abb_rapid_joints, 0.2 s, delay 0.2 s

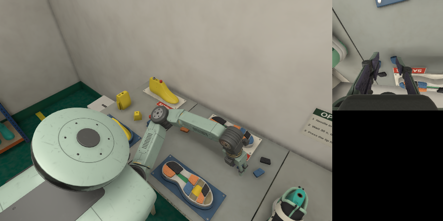R joints -25 110 64 110 77 95 -82, 614 -280 92, 26 -19 -95, 18 97 -15, 42. Torso joints 477. Base. Camera 56 -383 916, 52 50 -69, 67 -74 -3
MoveAbsJ [-24.9,110.2,64.4,110.0,77.3,94.5,-81.9], vmax, fine, tool0;
g_MoveTo 41.7;
Set_torso [476.5];
Set_base [0.0,0.0,0.0];

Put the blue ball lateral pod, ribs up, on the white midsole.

MoveAbsJ [-14.4,108.7,71.3,94.9,84.5,92.6,-66.5], vmax, fine, tool0;
Set_base [0.0,-0.1,0.0];
